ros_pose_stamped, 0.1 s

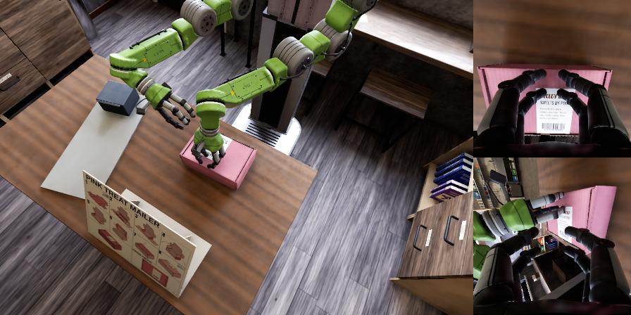R 546 -137 183, 5 86 -50, -3 -50 -86, 40, tips 19 -28 147, 18 28 147, -18 28 146, -18 -28 146. L 604 -22 96, 20 0 -98, 1 -100 0, 18, tips 18 17 147, 18 -17 147, -18 -17 146, -18 17 147. Base. Camera 913 231 880, -42 -19 -89, -47 88 3
right_pose: {position: {x: 0.5463, y: -0.1365, z: 0.1828}, orientation: {x: -0.866, y: 0.028, z: -0.014, w: 0.499}}
right_gripper: {position: 0.0399}
right_thumb: {thumb_x: 0.0185, thumb_y: -0.0281, thumb_z: 0.1466}
right_index: {index_x: 0.0184, index_y: 0.0278, index_z: 0.1465}
right_middle: {middle_x: -0.0184, middle_y: 0.0280, middle_z: 0.1464}
right_ring: {ring_x: -0.0184, ring_y: -0.0282, ring_z: 0.1464}
left_pose: {position: {x: 0.6041, y: -0.0219, z: 0.0961}, orientation: {x: 0.995, y: 0.004, z: 0.100, w: 0.000}}
left_gripper: {position: 0.0180}
left_thumb: {thumb_x: 0.0182, thumb_y: 0.0170, thumb_z: 0.1468}
left_index: {index_x: 0.0184, index_y: -0.0170, index_z: 0.1466}
left_middle: {middle_x: -0.0184, middle_y: -0.0166, middle_z: 0.1464}
left_ring: {ring_x: -0.0184, ring_y: 0.0167, ring_z: 0.1465}
base: {forward: 0.0000, left: 0.0000, turn_left: 0.000}

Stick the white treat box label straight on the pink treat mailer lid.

right_pose: {position: {x: 0.5469, y: -0.1364, z: 0.1825}, orientation: {x: -0.866, y: 0.028, z: -0.013, w: 0.498}}
right_gripper: {position: 0.0401}
right_index: {index_x: 0.0184, index_y: 0.0282, index_z: 0.1466}
right_middle: {middle_x: -0.0184, middle_y: 0.0281, middle_z: 0.1463}
right_ring: {ring_x: -0.0184, ring_y: -0.0283, ring_z: 0.1463}
left_pose: {position: {x: 0.6051, y: -0.0210, z: 0.0931}, orientation: {x: 0.995, y: 0.003, z: 0.101, w: -0.001}}
left_thumb: {thumb_x: 0.0182, thumb_y: 0.0167, thumb_z: 0.1471}
left_index: {index_x: 0.0184, index_y: -0.0174, index_z: 0.1467}
left_middle: {middle_x: -0.0184, middle_y: -0.0183, middle_z: 0.1470}
left_ring: {ring_x: -0.0184, ring_y: 0.0185, ring_z: 0.1474}
base: {forward: 0.0000, left: -0.0002, turn_left: 0.000}
